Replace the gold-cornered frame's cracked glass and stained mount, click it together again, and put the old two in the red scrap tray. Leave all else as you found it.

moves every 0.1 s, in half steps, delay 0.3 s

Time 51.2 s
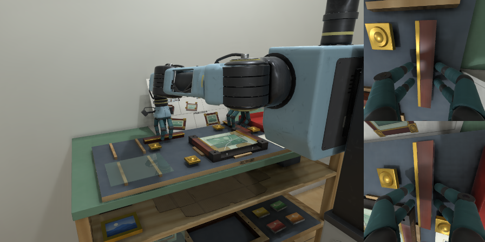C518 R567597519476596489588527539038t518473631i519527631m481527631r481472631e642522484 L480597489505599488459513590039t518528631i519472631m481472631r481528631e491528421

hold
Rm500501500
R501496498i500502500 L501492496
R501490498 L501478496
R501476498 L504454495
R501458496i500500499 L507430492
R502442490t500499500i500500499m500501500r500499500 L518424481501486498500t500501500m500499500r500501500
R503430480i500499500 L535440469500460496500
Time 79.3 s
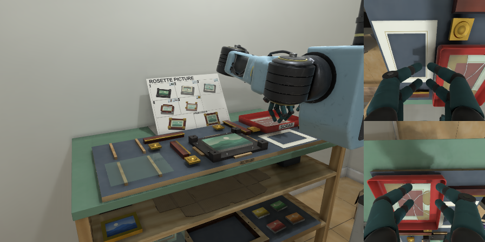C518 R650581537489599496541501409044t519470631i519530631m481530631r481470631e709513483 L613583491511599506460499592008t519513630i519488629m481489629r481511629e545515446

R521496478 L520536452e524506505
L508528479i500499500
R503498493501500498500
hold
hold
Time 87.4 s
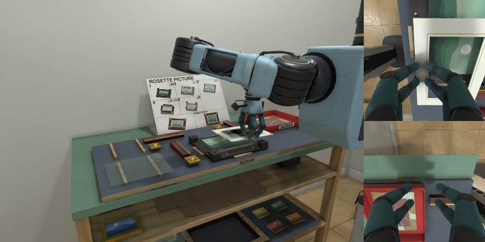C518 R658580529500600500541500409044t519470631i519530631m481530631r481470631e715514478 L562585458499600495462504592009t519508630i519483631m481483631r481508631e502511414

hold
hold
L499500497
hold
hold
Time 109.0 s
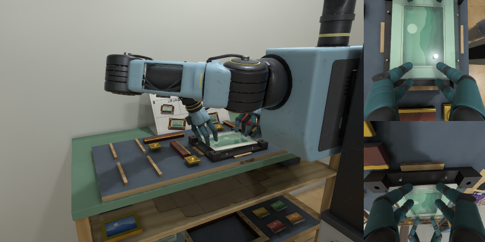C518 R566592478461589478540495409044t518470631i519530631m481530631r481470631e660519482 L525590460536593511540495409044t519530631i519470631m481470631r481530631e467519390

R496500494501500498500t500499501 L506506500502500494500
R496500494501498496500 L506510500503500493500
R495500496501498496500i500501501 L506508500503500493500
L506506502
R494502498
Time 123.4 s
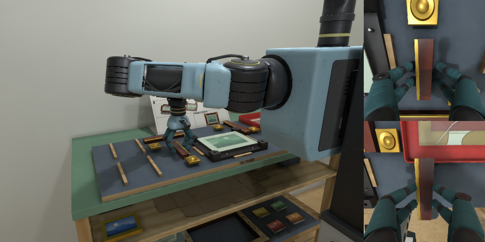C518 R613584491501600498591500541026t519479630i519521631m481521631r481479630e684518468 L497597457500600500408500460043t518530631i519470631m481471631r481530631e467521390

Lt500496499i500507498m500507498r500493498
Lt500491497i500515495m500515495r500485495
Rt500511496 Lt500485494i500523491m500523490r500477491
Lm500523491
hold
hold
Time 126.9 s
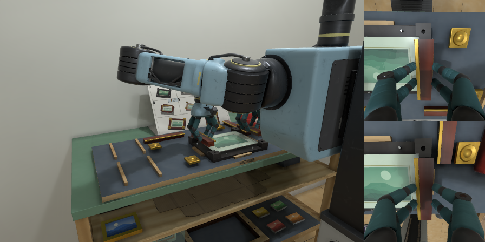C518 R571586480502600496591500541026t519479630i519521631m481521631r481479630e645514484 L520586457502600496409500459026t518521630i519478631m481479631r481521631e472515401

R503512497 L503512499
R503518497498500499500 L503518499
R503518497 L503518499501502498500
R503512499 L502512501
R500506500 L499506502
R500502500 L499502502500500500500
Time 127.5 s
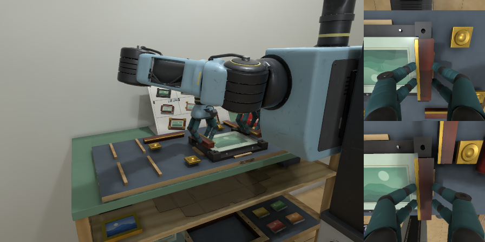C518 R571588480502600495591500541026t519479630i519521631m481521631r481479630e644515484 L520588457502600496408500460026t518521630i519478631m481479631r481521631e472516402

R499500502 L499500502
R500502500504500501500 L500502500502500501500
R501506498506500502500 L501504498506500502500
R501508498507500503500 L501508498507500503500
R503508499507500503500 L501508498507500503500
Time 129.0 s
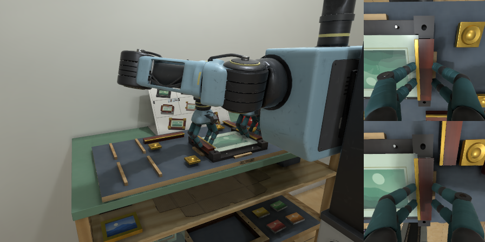C518 R571593480501600499591500541026t519478631i519521630m481521630r481479631e644516484 L520592458501600500408501460026t518521630i519478631m481479631r481521631e472518401

Lt500487496i500523491r500478491
hold
Rt500506498i500489496m500489496r500511496 Lt500494498i500512496m500512496r500489496
Rt499500500i500499500m500499500r500499500 Lt500499500i500499500m500500501r500500501
Rt500498500i500502500m500502500r500498500 Lt500502500i500498500m500498500r500502500
Rt500496500i500504500m500504500r500496500 Lt500504500i500496500m500495500r500504500
L501500498499500502500i500497500
Rt500497500r500498500
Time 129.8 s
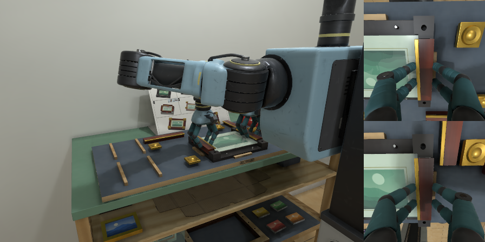C518 R571593480500600499591500541029t518477631i519523631m481522631r481477631e644516485 L520592458501600500408501460029t518522631i519477631m481478631r481523632e472518401

hold
Rt500498500 Lm500498500
R501496498 L503492499i500499500
R501488498 L503476499
R501472503t500496500i500503500m500503500r500497500 L493460506500510500500t500503500i500497500m500496500r500503500
R500456506t500497500i500504500m500504500 L477450517500526500500i500497500m500497500
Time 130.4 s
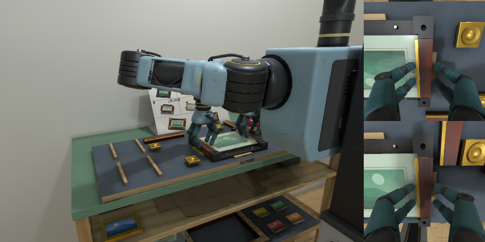C518 R571593480501600499591500541036t518473631i519526631m481525631r481474631e644516484 L520592458500600500408500460035t518526631i519474631m481474631r481526631e472517402

R499452525 L456456531500548500500t500503500
R495460552 L437470547500570500500e502492501
R491474576 L424486559500586500500r500501500e505496508
R490488588r500499500 L418496565502594501500
R491496593 L415498566502596501500
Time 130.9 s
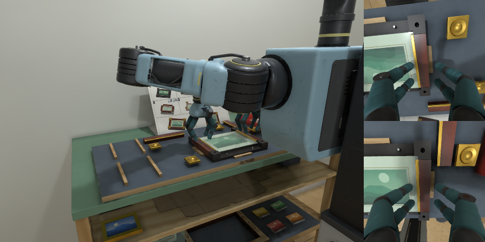C518 R571586482500600499591500541042t518470631i519529631m481529631r481472631e645514484 L516585461500600500403500477041t518529631i519471631m481471631r481529631e472515400

R491498593502500501500 L414500564502596501500
R490498595 L414500564502598501500
R490500595 L414500564502598501500
R491508586 L418502563503596503500e526512538
R493520574 L422510558503594503500e531516544
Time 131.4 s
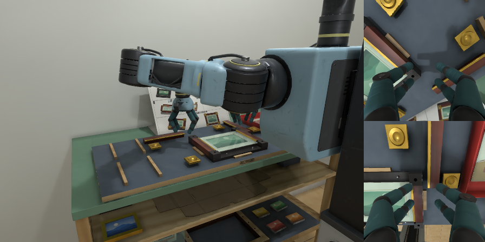C518 R568584503501600499591500541043t518470631i519529631m481529631r481471631e641515485 L496584476501600499414501550042t518529631i519471631m481471631r481529631e474517404

R495528552504500501500 L437518547503576503500e529518537
R499528530 L459530529503546503500e522522527
R500522511 L480530514e514516518
L492520503501506503500
R501504498
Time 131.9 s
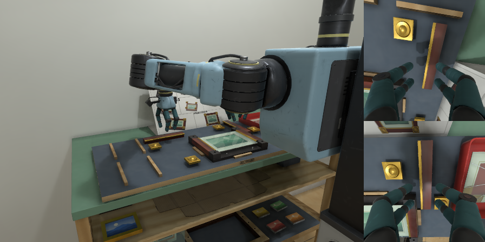C518 R566587518500600499591500541043t518470631i519529631m481529631r481471631e634519485 L481586488501600500457501590042t518529631i519471631m481471631r481529631e479521412

L501502498
hold
hold
hold
hold
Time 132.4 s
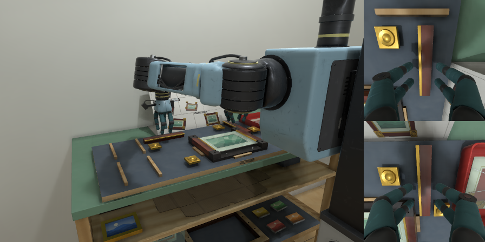C518 R566589518500600500591500541043t518470631i519529631m481529631r481471631e634520485 L480589489500600500460500591042t518529631i519471631m481471631r481529631e480522413

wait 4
L503498499
hold
hold
R503508499 L503506499
R503516499 L501516498
R503528499 L500528500
R501534498 L500534500
R501534496 L500534500
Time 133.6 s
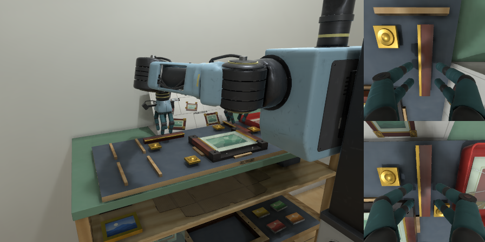C518 R566590519500600500591500541043t518470631i519529631m481529631r481471631e634521485 L480590489500600500459500591042t518529631i519471631m481471631r481529631e480522413

R501528496 L501528498
R503518497
L501508496
hold
Rt500505500i500495500m500495500r500505500 Lt500495500i500506500m500505500r500494500
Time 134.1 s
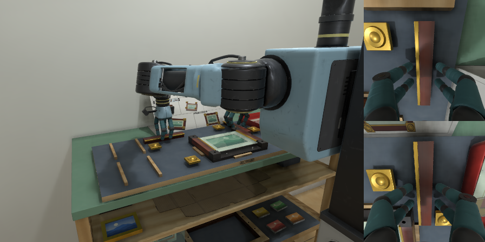C518 R566597518500600500591500541043t518470631i519529631m481529631r481471631e633524485 L480597489500600500459500591042t518529631i519471631m481471631r481529631e481526414

R501498498t500511500i500489500m500489500r500511500 Lt500489500i500512500m500511500r500488500
Rt500511500i500489500r500511500 Lt500489500m500511500
Rt500502500i500497500m500497500r500503500 Lt500497500i500505499m500506499r500494499
Rt500504498i500491497m500491497r500508497 Lt500493497i500513495m500512496r500488495
Rt500510496i500482494m500482494r500517494 Lt500488495i500521491m500520492r500479491
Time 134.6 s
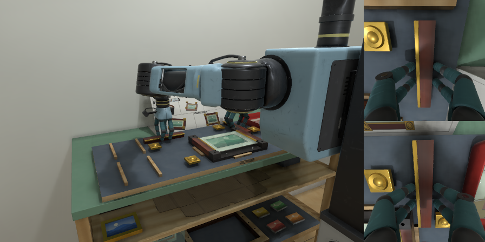C518 R566597518500600500591500541028t518478631i519523631m481523631r481478631e633524485 L479597489500600500459500591028t518522631i519477632m481477631r481522632e481526414

Rt500513495i500479492m500479492r500521492 Lt500487495i500522491m500521492r500478491
Li500521492r500479492
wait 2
R503482499 L503490499
R503462499 L503482499
R501438496e503468499 L503464497
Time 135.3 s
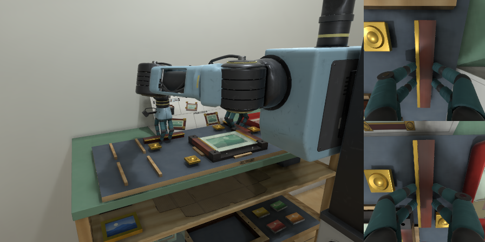C518 R566597518500600500591500541026t518479630i519521631m481521630r481479630e633524485 L479597489500600500459500591026t518521630i519479631m481479631r481521631e481526414

R500426494 L504448495
R499438487 L517438496501500498500
R497462480 L535436498
R497482469500508500500 L561454497
R495494456500520500500 L578474497e510480508
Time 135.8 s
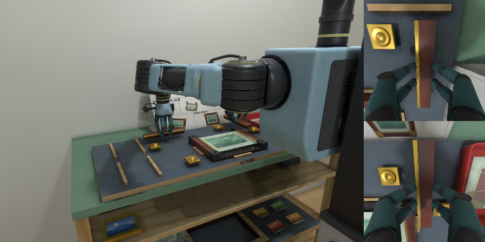C518 R566585517500600500591500541026t518479630i519521631m481521630r481479630e635518485 L481588489500600500459500591026t518521630i519479631m481479631r481521631e480523413

R492496431500542500500 L589490495
R486498407500560500500 L593496497501500498500
R482498389501574498500 L593498497
R481500381501578498500 L591498496
R481498380501580498500 L591498496
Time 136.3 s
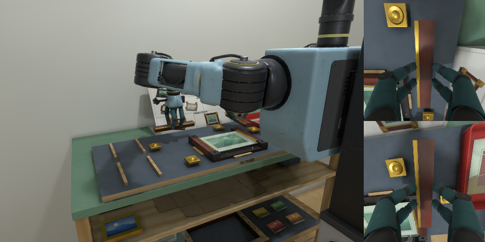C518 R564584505500600501599500516026t518479630i519521631m481521630r481479630e637515484 L498584489500600501459500591026t518521630i519479631m481479631r481521631e481519414

R481500380500580500500e476478495 L591498496501500498500
R481500380500582500500 L593500497
R483498380500582500500 L593498497501500496500
R481500380500582500500 L594498495e532496527
R481498380501580498500 L591498496
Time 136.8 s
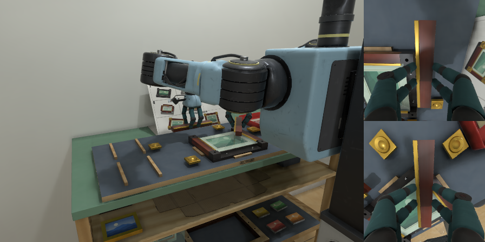C518 R560584482501600502593500464026t518479630i519521631m481521630r481479630e634511484 L515584489501600501459499591026t518521630i519479631m481479631r481521631e485518418

R481500381501580498500 L583500495
R483500387500578500500 L572502497501500498500
R486506407500562500500 L550506498
R489510432500544500500 L533510498
R493508461498524499500
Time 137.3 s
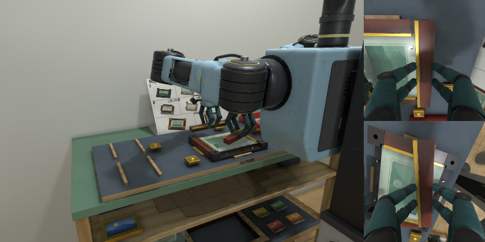C518 R556584458503600502558500418026t518479630i519521631m481521630r481479630e624507481 L533584489502600501459500591026t518521630i519479631m481479631r481521631e492518424

R498504482
L503500499
hold
hold
hold
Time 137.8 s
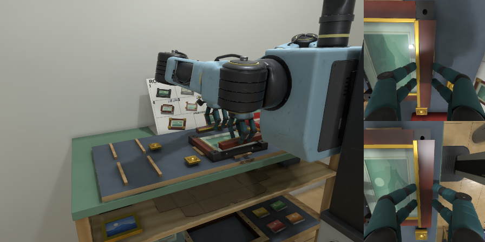C518 R555586449503600501540500408026t518479630i519521631m481521630r481479630e619507480 L537586489503600502459500591026t518521630i519479631m481479631r481521631e494519425

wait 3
R501506498 L501506498
R501514498499500502500 L501512498
R500518500 L500518500
R500518500t500511497i500480492m500480492 L498518499
R499512497501500503500 L498514499
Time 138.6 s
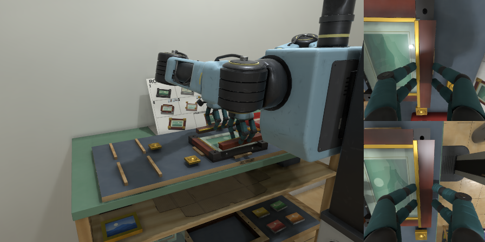C518 R555587449503600501540500409026t518479630i519521631m481521630r481479630e618508480 L537587489503600502459500591026t518521630i519479631m481479631r481521631e494520425

R497508497 L497506497
R497502497 L497502497
R497500497 L498500495
R500502496499500502500 L499502497
R501506496499500504500 L499504497499498502500
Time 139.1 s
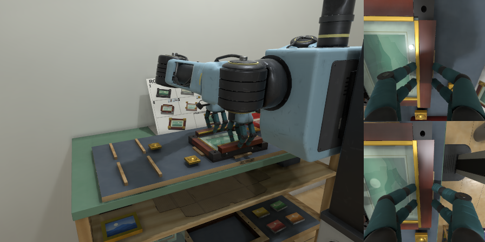C518 R554589449502600501540500409026t518478630i519521630m481521630r481479630e618509480 L536589489503600502459500591026t518521630i519479631m481479631r481521631e494521425

R503508499498500506500 L501506498499498504500
R503508499 L503508499498500506500
R503506499499500504500 L503508499
R503506499 L503506497
R502504501 L503504497
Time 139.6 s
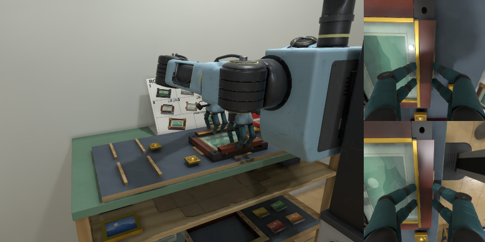C518 R554591449499600500540500409026t518478630i519521630m481521630r481479630e619510480 L536591489501600501459500591026t518521630i519479631m481479631r481521631e494521425

R502504501 L503502497
R500504500 L503504497
R500506500 L503504497
R501506498 L501504496
hold
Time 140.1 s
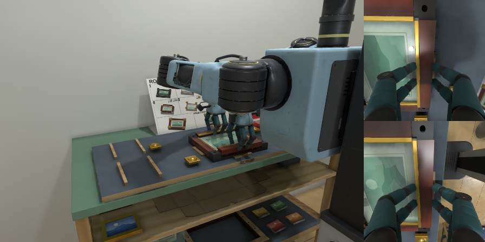C518 R554592449499600500540500409026t518478630i519521630m481521630r481479630e619511481 L537592489500600500459500591026t518521630i519479631m481479631r481521631e495522426

L501500498
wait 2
Rt500506499i500490497m500490497r500510497 Lt500494499i500511497m500511497r500489497
Rt499500500i500499500m500499500r500499500 Lt500501500i500501500m500501500r500501500
Rt500498500i500502500m500502500r500498500 L501500498500500500500t500502500i500498500m500498500r500502500
Rt500497500i500503500m500503500r500497500 Lt500503500i500496500m500496500r500503500
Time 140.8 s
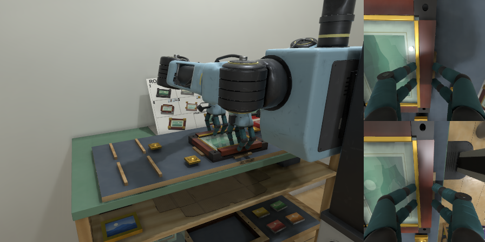C518 R554593449499600500540500409027t518478630i519521630m481521630r481479630e619511481 L537593489500600500459500591026t518521630i519479631m481478631r481521631e495522426

hold
hold
Rt500499500 Li500498500
Rt500499500 Li500498500
R503492499 L501492498
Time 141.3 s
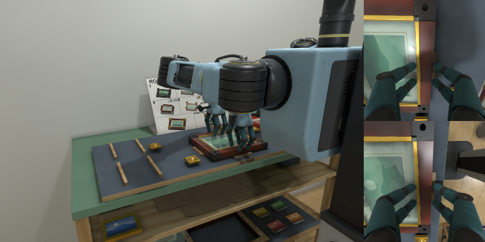C518 R554593449499600500540500409033t518475630i519525631m481525631r481475631e619511481 L537593489500600500459500591033t518525631i519476630m481475631r481525631e495522426

R503476499 L501478498m500498500e502484501
R510460514t500492500i500509500m500509500r500491500 L495460485t500508500i500491500m500491500r500509500
R522448538 L483448459t500509500
R538454568t500493500i500508500 L467452430
R551470592m500504500 L453468405r500504500
R560486608501500498500 L443484391i500498501
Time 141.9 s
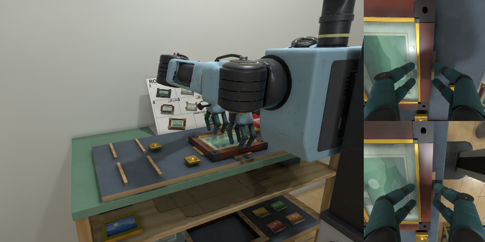C518 R555589451498600500540500409041t518471630i519528631m481528631r481472631e623509481 L536589487500600500459500591042t518529631i519471631m481471631r481528631e493519424

R564496614t500499501 L440496383e423486411
R565500617 L441498379
R567500617i500501500e569506498 L441500379
R567500617 L440500377
R567500617 L440500377
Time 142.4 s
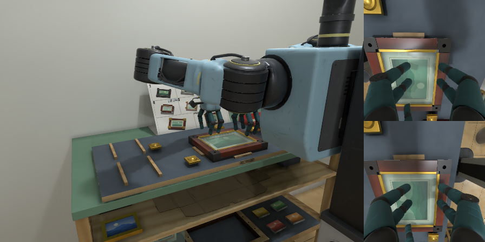C518 R566584472499600499541500409051t518466631i519533631m481534631r481466631e641509483 L526584467500600502459499591052t518534631i519465631m481466631r481534631e476515406

R565504617501500496500 L440504381496502500500
R563512611 L444512387
R551522590 L456522408
R535532560 L472532438
R518532530 L487532467
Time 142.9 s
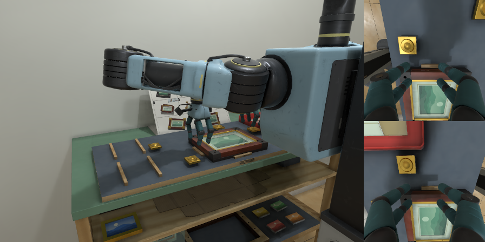C518 R580584499500600499541499409052t518466631i519534631m481534631r481466631e653511483 L512584440501600501460499592052t518534631i519465631m481466631r481534631e465517380

hold
hold
R501502498
R501500496
hold
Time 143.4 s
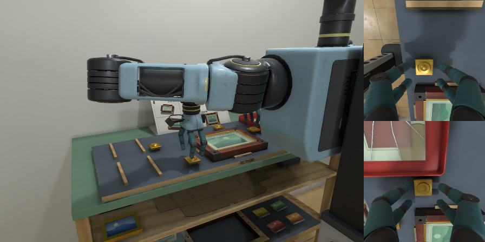C518 R585589507500600499541499409052t518466631i519534631m481534631r481466631e654514483 L508589432501600500460500592052t518534631i519465631m481466631r481534631e463520372

hold
hold
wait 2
R501508498 L501508498
R502518501 L501518498
R502528501 L500530500
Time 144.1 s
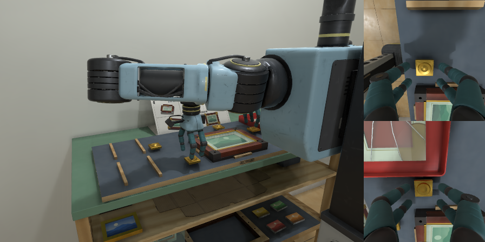C518 R585590507500600500541500409052t518466631i519534631m481534631r481466631e654514483 L508589432500600500460500592052t518534631i519465631m481466631r481534631e463520372

R501534503502498501500 L502536501
R500534500 L503534499
R500528500 L503528497502500501500
R503516499
L501508498
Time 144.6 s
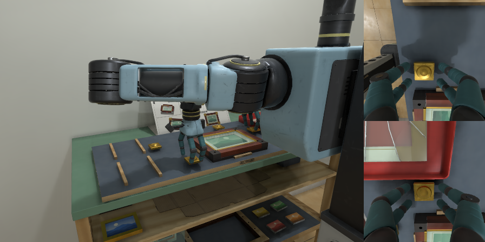C518 R584596507500600500541500409052t518466631i519534631m481534631r481466631e653516483 L508596433500600500460500592052t518534631i519465631m481466631r481534631e463522373

hold
R501500498t500506500i500494501m500494501r500506501 Lt500494501i500506500m500506501r500494500
R501500498t500502499i500498500m500498500r500502500 Lt500499501i500502500m500502501r500498500
Rt500507499i500490499m500490499r500510499 Lt500494499i500510498m500510499r500490498
Rt500505500i500495500m500495500r500505500 Lt500495500i500506500m500505500r500495500
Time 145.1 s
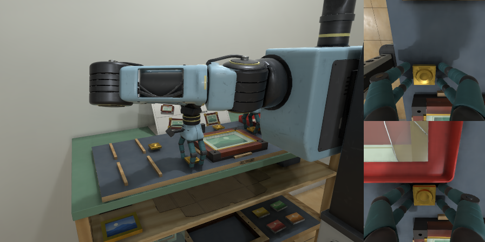C518 R585597507500600501541500409050t518467631i519533631m481533631r481467631e653517483 L508597433500600500460500592051t518533631i519466631m481467631r481533631e463523374

Ri500495500m500495500r500505500 Li500505500m500505500r500495500
Ri500496499m500495499r500505499 Lt500499500i500503500m500504500r500497500
Rt500508498i500486497m500486497r500514497 Lt500493498i500513497m500513497r500488497
Rt500514496i500478493m500477493r500523493 Lt500487496i500521493m500522493r500479494
Rt500515496i500477493m500476493r500524493 Lt500485496i500524493m500524492r500476493
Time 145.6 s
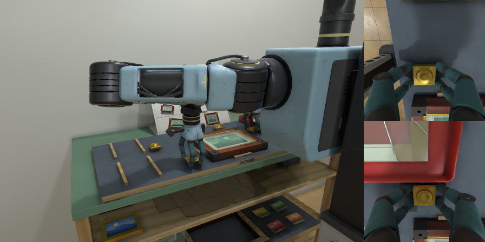C518 R584597507500600501541501409041t518471631i519529631m481529631r481471631e653517483 L508597433500600500460500592041t518528631i519471631m481472631r481529631e463523374

Rt500514496 Li500523493r500477493
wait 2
R501486498 L501492498
R501468498 L501482498
R501436492e507470494 L501466498e498484499
R497414480e512460492 L503450499
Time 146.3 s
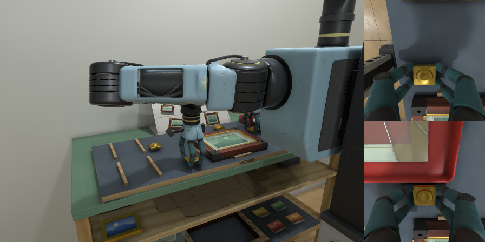C518 R585597507500600501541500409038t518473631i519527631m481527631r481473631e653517483 L508597433500600500460500592038t518527631i519473631m481473631r481528631e463523373

R493422446e512464492 L511436500
R486444411e509472493 L522430504
R483468387e502476494 L543440510
R483480376498502499500e493478497 L562454517
R482484371 L576470520
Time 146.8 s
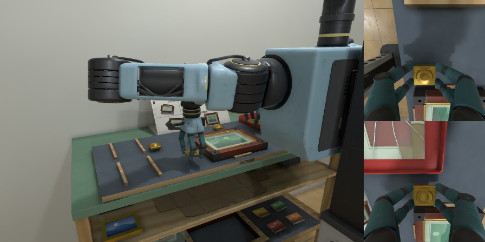C518 R584584502500600501541501409038t518473631i519527631m481527631r481473631e656511482 L509588433500600501460499592038t518527631i519473631m481473631r481528631e463519373

R483486370 L581478522
R482486371 L576482520
R483488380 L566484517
R487490403 L549488512
R490492430 L533492508
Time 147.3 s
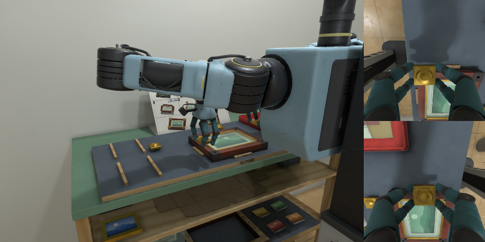C518 R580580477500600501540501409038t518473631i519527631m481527631r481473631e653506481 L522580437499600500460499592038t518527631i519473631m481473631r481528631e467514388

R495496457 L520496503
L510498502
hold
hold
hold
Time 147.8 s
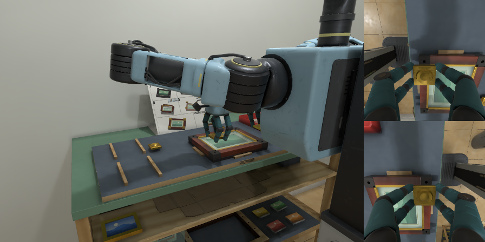C518 R577578460500600501541501409038t518473631i519527631m481527631r481473631e648504482 L531578439500600500460500592038t518527631i519473631m481473631r481528631e470512395

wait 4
R506510500 L497510497
R509524504499500502500 L492524493503500499500
R513544505e507516503 L488544491
R513556505501498503500 L488556491503500497500e495520490
R510550502 L492550493e498518495
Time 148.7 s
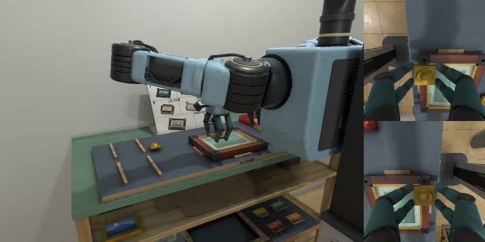C518 R577579460500600500540500409038t518473631i519527631m481527631r481473631e648505482 L530579439500600500460500592038t518527631i519473631m481473631r481528631e469513394

R506536500 L497536497
R503524497 L501524498
R503516497 L501516498
hold
R501504498
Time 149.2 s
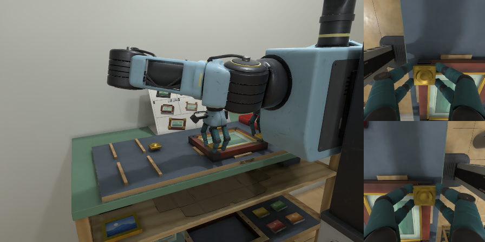C518 R579589461499600500541501409038t518473631i519527631m481527631r481473631e648509483 L529589438502600502460499592038t518527631i519473631m481473631r481528631e468517393

hold
hold
hold
R503502499 L501502498
R503504499t500510497i500483495m500482495r500517495 L503506499t500490497i500517495m500518495r500482495
